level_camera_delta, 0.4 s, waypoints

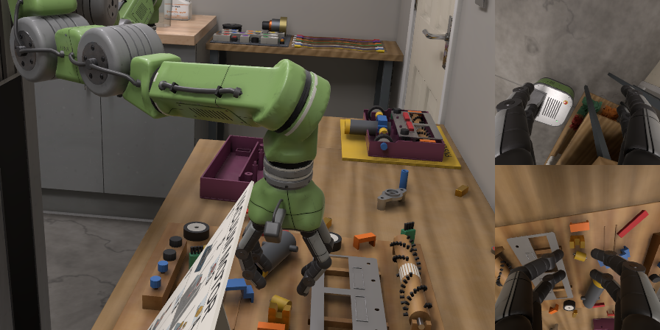R 67 444 786, 4 98 17, -97 0 23, 40, tips 18 -28 146, 18 28 146, -18 28 146, -18 -28 146. L -263 466 1821, 0 100 0, 95 0 31, 126, tips 18 74 147, 18 -74 147, -18 -74 147, -18 74 147. Base. Camera 524, 1 35 94, 100 -4 0

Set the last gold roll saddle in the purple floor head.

R500533498500500500499t500500500i500500500m500500500r500500500 L501500500 B500500500
